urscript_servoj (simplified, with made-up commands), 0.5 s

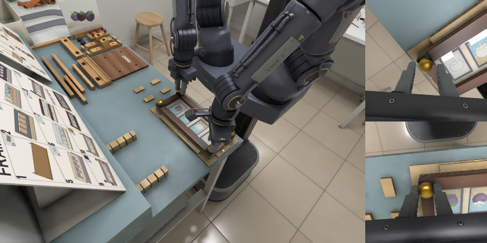R joints -25 35 -7 137 -46 21 65, 285 -118 64, 0 0 -100, 1 100 0, 24. L joints -22 35 -16 118 -20 31 165, 392 156 84, 0 -1 -100, -64 -77 0, 34. Torso joints 538. Base. Camera 742 344 634, -47 -44 -77, -74 67 7
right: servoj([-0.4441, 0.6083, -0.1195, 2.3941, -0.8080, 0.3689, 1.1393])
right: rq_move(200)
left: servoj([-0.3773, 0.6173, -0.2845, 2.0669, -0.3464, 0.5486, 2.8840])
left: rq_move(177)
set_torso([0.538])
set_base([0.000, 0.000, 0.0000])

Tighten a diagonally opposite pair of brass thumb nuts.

right: servoj([-0.4440, 0.6105, -0.1206, 2.3944, -0.8093, 0.3660, 1.1397])
right: rq_move(164)
set_base([0.000, 0.000, 0.0002])
